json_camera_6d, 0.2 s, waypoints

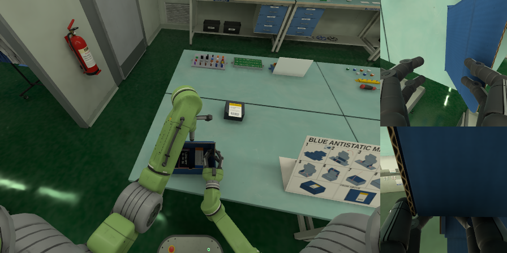R 112 131 816, 9 -78 62, -100 -9 3, 0, tips 20 -5 142, 18 4 143, -18 4 143, -18 -8 145. L -11 9 711, 0 31 95, -1 95 -31, 66, tips 19 41 146, 18 -41 146, -18 -41 147, -18 41 146. Base. Head 0 52. Camera 1658, 0 -62 -79
{"right": {"position": [0.112, 0.131, 0.816], "rotation": [-0.029, 0.625, 0.780, -0.996, -0.085, 0.031], "gripper": 0.000, "thumb": [0.020, -0.005, 0.142], "index": [0.018, 0.004, 0.143], "middle": [-0.018, 0.004, 0.143], "ring": [-0.018, -0.008, 0.145]}, "left": {"position": [-0.011, 0.009, 0.711], "rotation": [1.000, 0.006, -0.002, -0.006, 0.950, -0.311], "gripper": 0.066, "thumb": [0.019, 0.041, 0.146], "index": [0.018, -0.041, 0.146], "middle": [-0.018, -0.041, 0.147], "ring": [-0.018, 0.041, 0.146]}, "base": [0.000, 0.000, 0.000], "head": [0.001, 0.902]}

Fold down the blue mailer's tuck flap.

{"right": {"position": [0.112, 0.130, 0.816], "rotation": [-0.030, 0.620, 0.784, -0.996, -0.086, 0.030], "gripper": 0.000, "thumb": [0.019, 0.019, 0.126], "index": [0.018, -0.033, 0.113], "middle": [-0.018, -0.033, 0.112], "ring": [-0.018, 0.034, 0.111]}, "left": {"position": [-0.012, 0.010, 0.711], "rotation": [1.000, 0.006, -0.002, -0.006, 0.950, -0.311], "gripper": 0.066, "thumb": [0.019, 0.041, 0.146], "index": [0.018, -0.041, 0.146], "middle": [-0.018, -0.041, 0.147], "ring": [-0.018, 0.041, 0.146]}, "base": [0.000, 0.000, 0.000], "head": [0.003, 0.902]}
